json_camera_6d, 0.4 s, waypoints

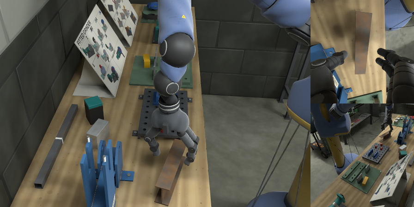R 53 157 1042, 7 82 57, 95 12 -30, 82, tips 0 -53 177, 15 52 178, -15 52 178. Camera 868, 3 -79 -61
{"arm": {"position": [0.053, 0.157, 1.042], "rotation": [0.316, -0.565, 0.762, 0.946, 0.124, -0.300], "gripper": 0.082, "thumb": [0.000, -0.053, 0.177], "index": [0.015, 0.052, 0.178], "middle": [-0.015, 0.052, 0.178]}}

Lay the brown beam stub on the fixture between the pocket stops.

{"arm": {"position": [0.052, 0.189, 1.063], "rotation": [0.316, -0.565, 0.762, 0.946, 0.124, -0.301], "gripper": 0.068, "thumb": [0.000, -0.045, 0.177], "index": [0.015, 0.044, 0.178], "middle": [-0.015, 0.044, 0.178]}}
